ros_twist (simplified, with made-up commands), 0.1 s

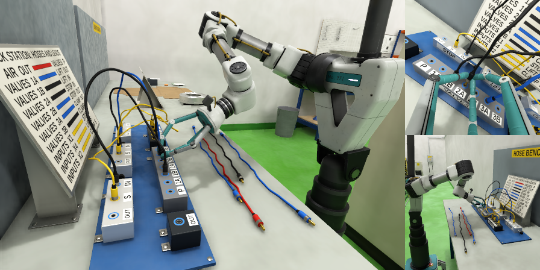R 613 -36 91, 84 15 -52, 18 -98 0, 6, tips 0 -16 199, 5 4 197, -4 3 197. Base. Camera 682 523 354, -29 -89 -35, -96 29 6

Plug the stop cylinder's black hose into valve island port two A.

twist: {linear: {x: 0.000, y: 0.000, z: 0.000}, angular: {x: 0.00, y: 0.00, z: 0.00}}
gripper: {position: 0.025}
thumb: {thumb_x: 0.000, thumb_y: 0.000, thumb_z: 0.000}
index: {index_x: 0.000, index_y: 0.000, index_z: 0.000}
middle: {middle_x: 0.000, middle_y: 0.000, middle_z: 0.000}
cmd_vel: {linear: {x: 0.000, y: 0.000}, angular: {z: 0.00}}
